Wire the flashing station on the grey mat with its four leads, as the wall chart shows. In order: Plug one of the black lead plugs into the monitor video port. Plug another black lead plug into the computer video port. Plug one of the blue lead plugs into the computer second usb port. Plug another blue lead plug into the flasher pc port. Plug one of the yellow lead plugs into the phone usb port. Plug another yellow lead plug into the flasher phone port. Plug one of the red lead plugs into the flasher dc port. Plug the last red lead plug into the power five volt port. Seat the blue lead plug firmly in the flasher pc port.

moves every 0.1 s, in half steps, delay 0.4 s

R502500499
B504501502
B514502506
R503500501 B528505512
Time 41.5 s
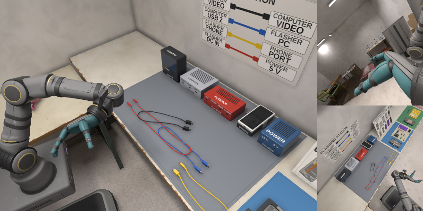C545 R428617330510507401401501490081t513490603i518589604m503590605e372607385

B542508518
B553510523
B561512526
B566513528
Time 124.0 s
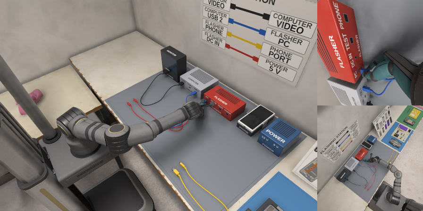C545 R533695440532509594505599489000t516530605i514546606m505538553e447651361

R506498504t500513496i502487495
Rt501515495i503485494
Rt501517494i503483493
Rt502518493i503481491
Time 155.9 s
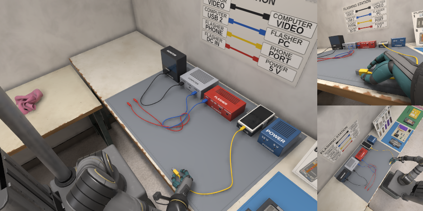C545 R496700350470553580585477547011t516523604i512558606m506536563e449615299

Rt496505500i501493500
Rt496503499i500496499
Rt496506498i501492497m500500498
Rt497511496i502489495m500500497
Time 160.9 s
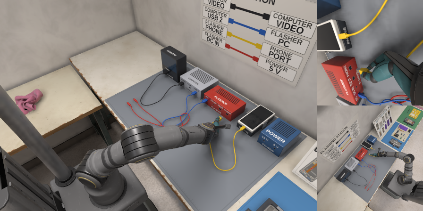C545 R545694409536508593507599488003t517527604i514548605m506538552e474617330

Ri501492498
hold
hold
hold
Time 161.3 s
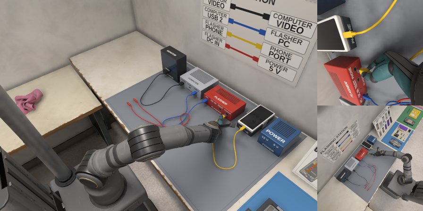C545 R549695411535507593507599490003t517527604i513548605m506538552e477620333

R504498501500498500500
R509496501498496501500
R510498503
R508498504
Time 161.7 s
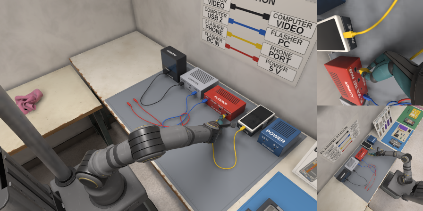C545 R549695412536506593507599491003t517527604i513548606m506538552e477620333

R506500504
R503500503
R501502504
hold
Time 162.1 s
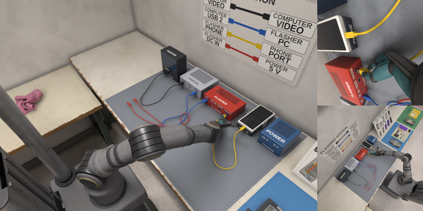C545 R550695412535506594507599491003t517527604i513548606m506538552e478620334

R501502502
R501502504
hold
R503500503
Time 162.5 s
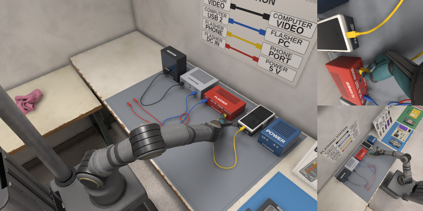C545 R551695412534507594507599490003t517527604i513548606m506538552e478621335

R505498502503500501500
R508496504
R508498504
Rt500508497i502490496
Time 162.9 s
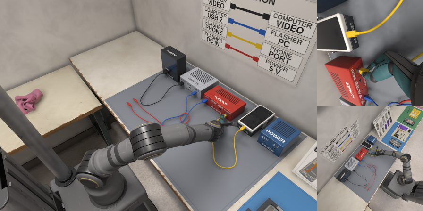C545 R551695413534507594507599490002t517528604i513547606m506538552e478621335

Rt500510496i502488495
Rt500513495i502487494
Rt501515495i503485494
Rt501517494i503484493
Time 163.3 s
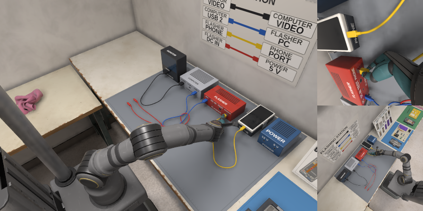C545 R551695413534506594507599491002t517528604i513547606m506538552e478621335

Rt501518494i503483493
Rt501517494i502481492
hold
hold
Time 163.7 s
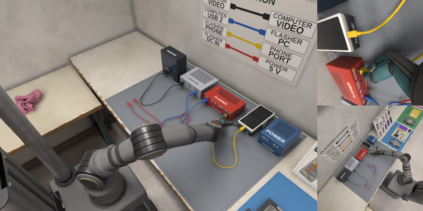C545 R552695413534506594507599491002t517527604i514547605m506538552e479622335

Rt501520492i504479490
Rt502527487i506472484
R503498503t502528486i506471483
R506498504t503529486i507470483
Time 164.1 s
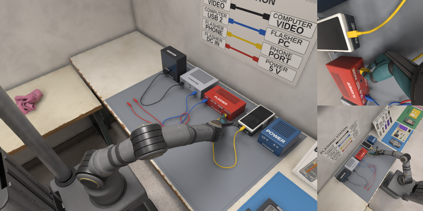C545 R552695413534506594507599491002t517528604i513548605m506538552e479622335

R506498506
R509498507
R510498509
R512498509
R512498509
R512496509
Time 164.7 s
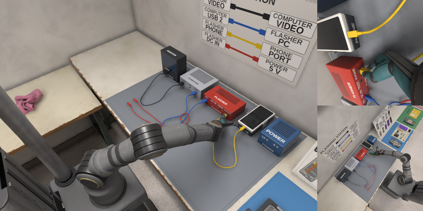C545 R552695413534506594507599491001t517528604i513547605m506538552e479622335

R512498510
R512498510
R515498512
R515496514
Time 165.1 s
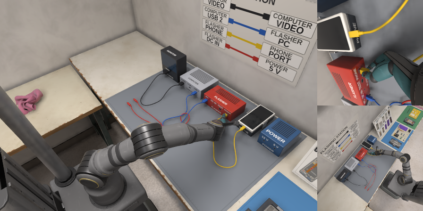C545 R552695414534506594507599491001t517528604i513547605m506538552e479622336

hold
hold
hold
hold
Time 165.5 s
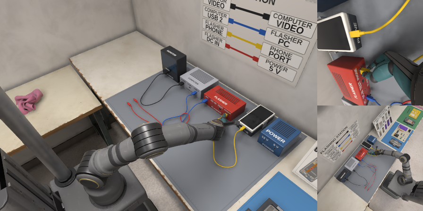C545 R553695414534506594506599491001t516529604i513547606m506538552e479622337

hold
R501498502
R495500498
R492500496
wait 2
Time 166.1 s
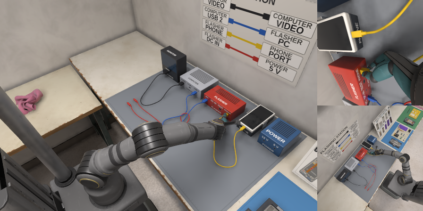C545 R554695414534506594506599491001t517529604i513547606m506538552e480623337

hold
hold
Rt500523490i505477488
Rt500508498i502492497
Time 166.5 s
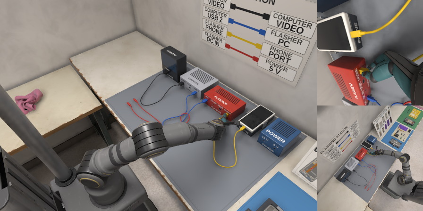C545 R553695414534506594507599491001t518528604i513547606m506538552e479622336

Rt500499500i500501500
Rt500499500i500501500
Rt500499500i499501500
Rt500498500i500501500
Rt499495499i499506499m500500501
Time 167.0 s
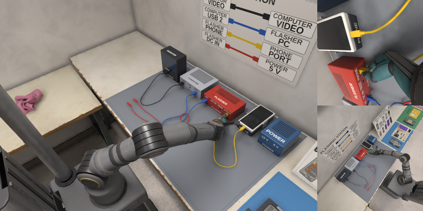C545 R553695414534506594507599491003t518527604i514548606m506538552e479622336

Rt496492500i499511499m500500502
Rt496495500i500509499m500500505
Rt496498500i500504500m500498505
Ri500503500m500499507
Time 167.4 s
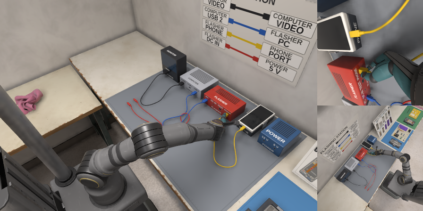C545 R553695414534506594507599491006t518525604i513550606m506538552e479622336

hold
R501502496i500503501m500500502
R495498474i499504501m499500502e494496477
R486490450e483484459
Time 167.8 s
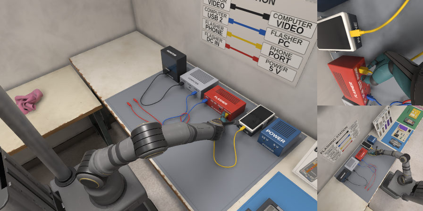C545 R553695414534506594507599491014t515520604i513557605m506537557e479622336

R477472417t499500500i499503500m500501501e463466445
R472450397i500501500e446450443
R471426394i500499500e428438453
R474412403498498501500e420436471
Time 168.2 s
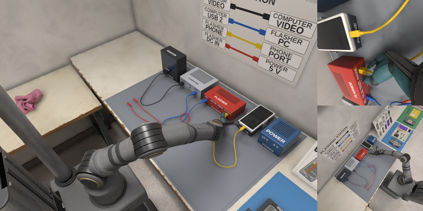C545 R552695413534506594507599491015t514520604i513558606m505536562e479622336

R480412426i500498500
R488422453
R492446477
hold
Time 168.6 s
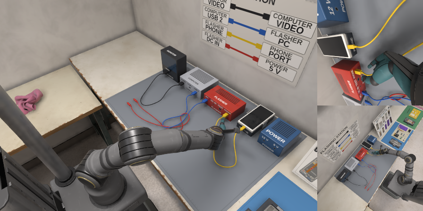C545 R548687398534506594507599492016t513520604i512560606m506537562e472616328

hold
hold
R502498499
hold
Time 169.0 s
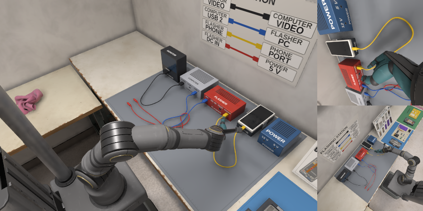C545 R546676391534507594506599491015t513520604i513559606m506537562e462608327

hold
Rt500497501i500505500
R500500500t500488502i500514501
Rt500478501i500521500
Rt500476499i500522499
Rt500481497i500517497
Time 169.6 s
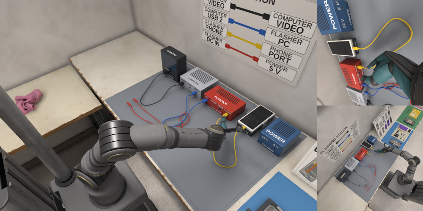C545 R546675391534506594506599491015t513520604i513559606m506537562e461607327

hold
hold
hold
hold
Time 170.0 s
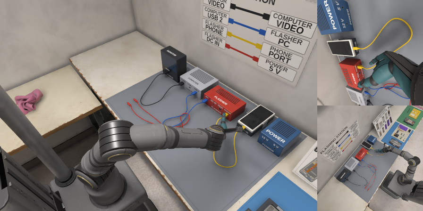C545 R546675391534506594506599491045t513500606i512579606m506537562e461607327

hold
hold
hold
R484498508492490496500t500507501i500493501
R466496518483476493500t500511498i500487495
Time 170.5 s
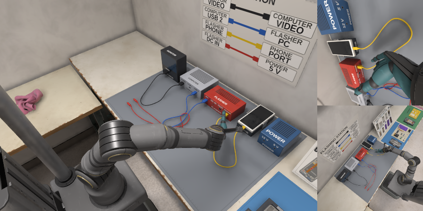C545 R546675391534506594506599491060t512490603i512589604m506537562e461607327

R439494532469456485500t500514493i500484489
R418492544458442479500t500513487i500488487
R395494557452432473500t501510489i501490492
R376494568450426467500t501511493i502490497
R357496576452426462500t501510497i501493499
R345498583457426458500t500506499i500495500
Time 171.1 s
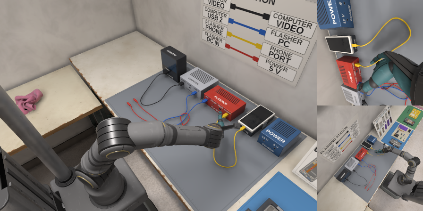C545 R543675392528510595509599487046t512499603i512577602m506537562e460606329

R337500586463428456500i500497500
R334502587469428456500
R332506588473430454500
R330508588477430453500t501503500
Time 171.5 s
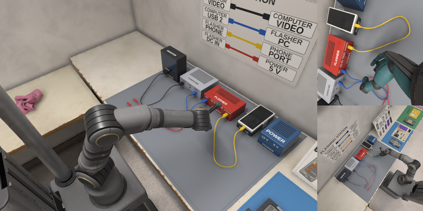C545 R524675402494534594533589470022t514515591i514562591m506537562e451601336

R330512588482432449500t500502499i500497499
R330514588487432447500t500501500i500499500e394506519
R332520588493430445500t500501500i500498500e410508509
R334524587497428444500i500501501
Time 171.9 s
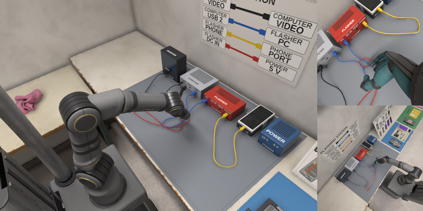C545 R499675415472554579563573473018t513517590i514559591m506537562e435597344

R342532582503426444500i500501500
R355536575508426444500
R378538563513430448500
R404540551515436454500
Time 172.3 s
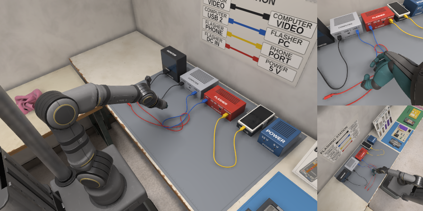C545 R474677428464569562586550495015t514520590i514558591m506537562e419597348

R426540541516444462500
R446542532515456471500
R459542527514466480500
R474532518
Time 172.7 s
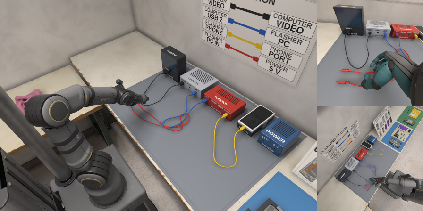C545 R451683440465580549593523530015t514520590i514558591m506537562e414598349

R484520510505488496500
R492510503502494499500
R497502499
hold
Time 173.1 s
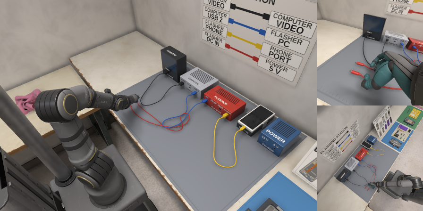C545 R441689446468582546584503554015t514520590i514558591m506537562e419598353

hold
hold
hold
hold
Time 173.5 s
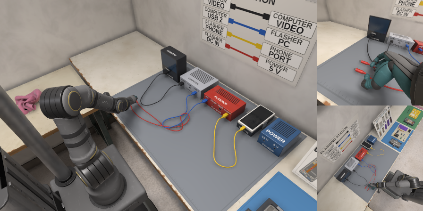C545 R439692447467582547581500558015t514520590i514558591m506537562e420599356

R504500499
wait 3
R501502510
R499508520500498500500
R496520531500496500500
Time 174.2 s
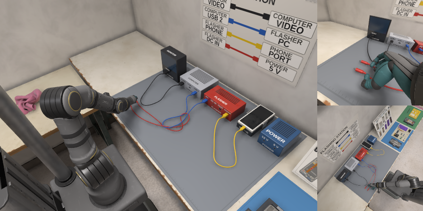C545 R439692447467582546581500558015t514520590i514558591m506537562e420598356

R494532536500494500500e482522555
R495544534501492502500e478528563
R496552525e476530564
R497550516501494502500e477528555
